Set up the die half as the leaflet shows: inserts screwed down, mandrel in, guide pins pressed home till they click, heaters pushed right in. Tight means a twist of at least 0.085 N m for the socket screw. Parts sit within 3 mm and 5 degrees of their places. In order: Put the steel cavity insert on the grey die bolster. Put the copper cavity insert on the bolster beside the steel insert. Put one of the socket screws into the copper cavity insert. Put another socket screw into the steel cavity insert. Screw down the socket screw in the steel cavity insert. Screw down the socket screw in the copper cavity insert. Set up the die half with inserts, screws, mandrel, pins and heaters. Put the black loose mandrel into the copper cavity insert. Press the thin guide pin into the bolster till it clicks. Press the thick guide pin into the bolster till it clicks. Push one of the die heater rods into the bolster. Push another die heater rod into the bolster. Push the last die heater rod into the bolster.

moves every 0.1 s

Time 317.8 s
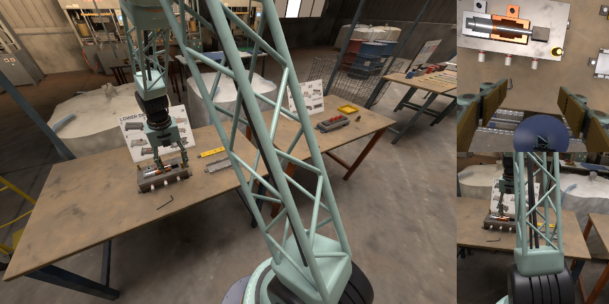C542 R432647386501600501590499544090e480470331

hold
hold
hold
hold
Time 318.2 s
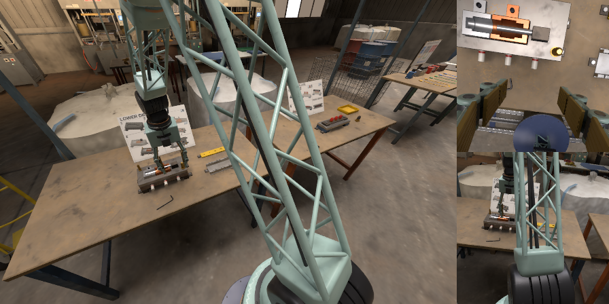C542 R432648386501600500590499544090e480470331

hold
hold
hold
hold
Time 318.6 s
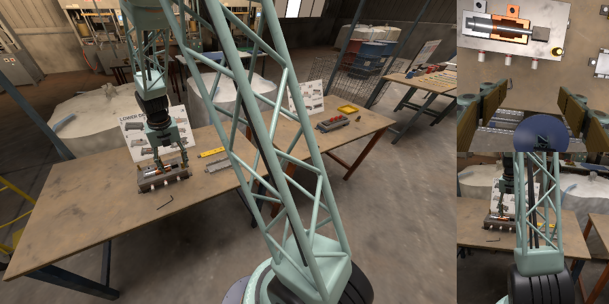C542 R432648386501600500590499544090e480470331

done
